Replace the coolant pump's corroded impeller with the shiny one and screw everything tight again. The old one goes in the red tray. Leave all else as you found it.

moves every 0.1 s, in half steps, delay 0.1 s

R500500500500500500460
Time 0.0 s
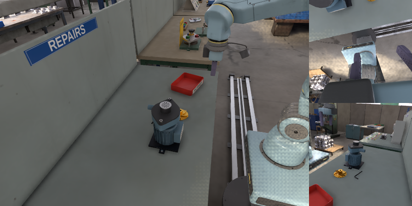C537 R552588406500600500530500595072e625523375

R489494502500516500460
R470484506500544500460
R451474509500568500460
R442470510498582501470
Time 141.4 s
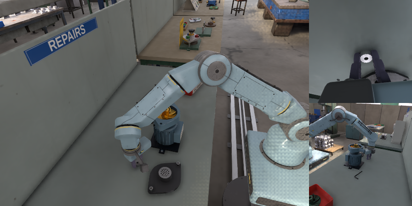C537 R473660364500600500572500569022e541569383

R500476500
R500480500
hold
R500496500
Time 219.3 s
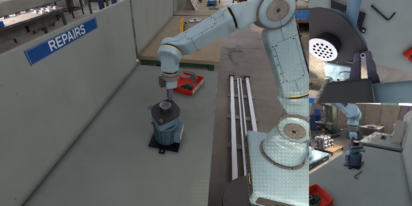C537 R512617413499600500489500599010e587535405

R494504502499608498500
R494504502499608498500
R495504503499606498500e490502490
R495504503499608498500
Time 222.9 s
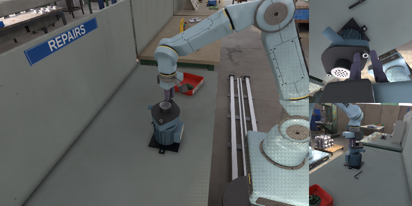C537 R511618412500600500553500585020e584535400

R508500497501396502500
R510500500500398500500
R510500500500396500500
R508500502499396503500
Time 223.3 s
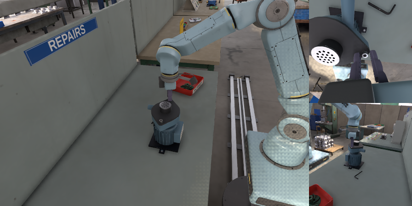C537 R512618411500600500486500599020e586535404

R508500504499396503500
R506500505500396500500
R504500507501396502500
R504500507501396502500
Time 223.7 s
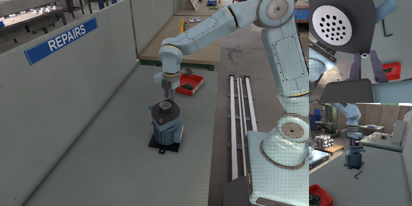C537 R514618413500600500414500551020e589536410

R503500508501396502500
R498500508500396500500e503514537
R496500508500408500488
R496500505500444500500
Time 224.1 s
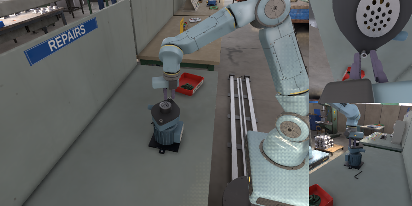C537 R514618414500600500402500478017e590539416

R497500499500492500500
R499500496500548500500
R498500494500588500500
R498500494499604498497
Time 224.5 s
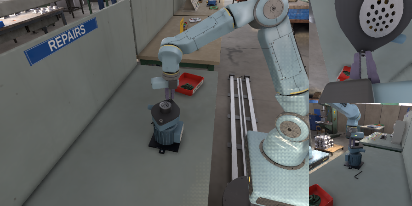C537 R513618414500600500400500504011e589538414

R497500495499608498497
R496500493500606500497
R494500495500608500500
R492500496500608500500e492496481
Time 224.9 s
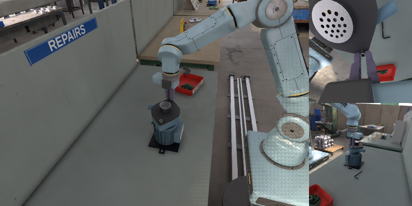C537 R513618413500600500434500575011e588536407

R493500497500608500500
R492500498500606500500
R490500500499606498500
R491500501499608498500
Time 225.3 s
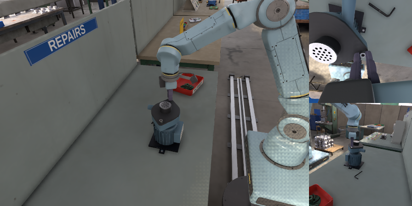C537 R512618412500600500509500600011e586535403

R491500501500608500500
R491500504500608500500
R492500506500608500500
R495500506500606500500e494502487
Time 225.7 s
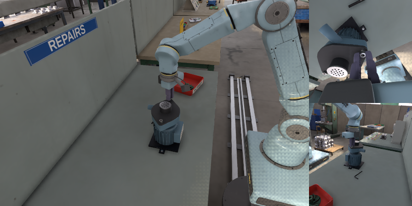C537 R511618413500600500578500562011e584535399

R495500506500608500500e495502489
R496500508502606499500
R497500507502608499500
R498500508500608500500
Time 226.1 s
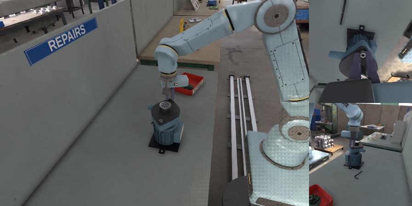C537 R511618414501600500599499487011e583535395

R500500507500608500500
R502500506500606500500
R502500506500608500500
R503500505500608500500
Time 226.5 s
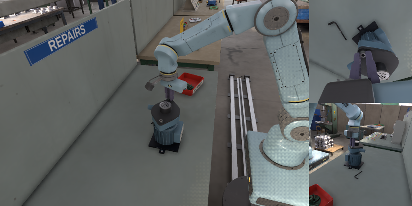C537 R511618415501600500558500418011e581535391

R505500504500606500500
R504500502500608500500e499498488
R506500501502606499500
R503500501500574500500
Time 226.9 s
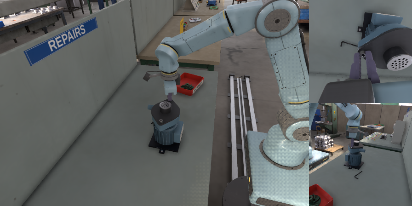C537 R512618415500600500491500400011e581535389

R502500499500532500500
R500500500
hold
R500500500500498500510
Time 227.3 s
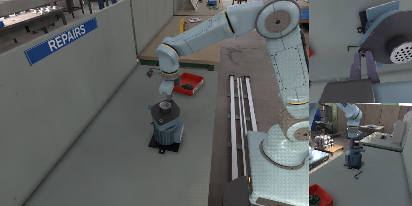C537 R512618415500600500467500405011e581535387

R500500500500498500509
R501500502
R498500504501468502500
R495500506501426502500
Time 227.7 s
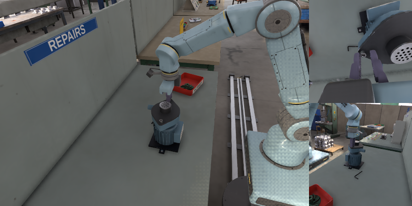C537 R512618416500600500477500403020e581534388

R495500506500402500500
R494500502500394500500
R492500498500392500500
R491500494500390500500
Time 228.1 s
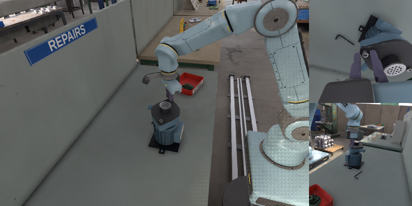C537 R511618416500600500552500415020e581535392

R493500493500390500500
R494500492501392502500
R497502492501392502500
R499502491500392500500e506502523
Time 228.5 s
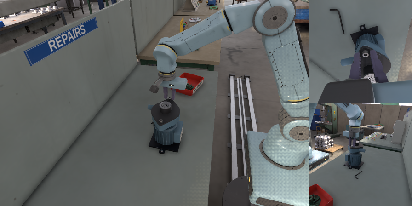C537 R509618414499600500598501482020e582535395

R500500490500392500500e507502524
R502500492500390500500
R504500492500390500500
R505500494501392502500
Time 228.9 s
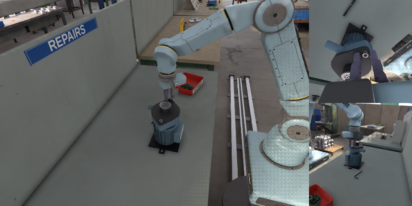C537 R510618413500600500580500560020e583536400

R508500494501394502500
R508498494501396502500
R508500497500398500500
R509500499500396500500
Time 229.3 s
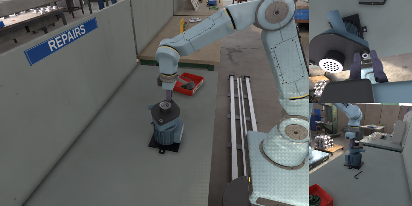C537 R512618411500600500513500599020e586535403

R508500502501396502500
R508500502501396502500
R508500504500396500500e512504528
R507500507500396500500
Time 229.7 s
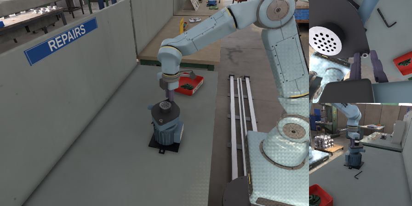C537 R513618412500600500438500578020e588536407

R507500507498398501500
R504500507499396503500
R500500510501394502500
R496500508501398502488
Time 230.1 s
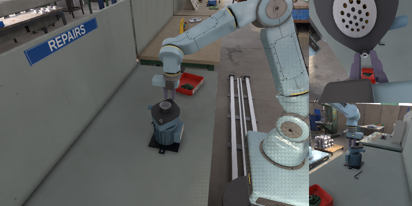C537 R514618414500600500401500511020e590537413

R495500503500432500500
R498500501500478500500
R499500498500532500500
R499500496499580498500
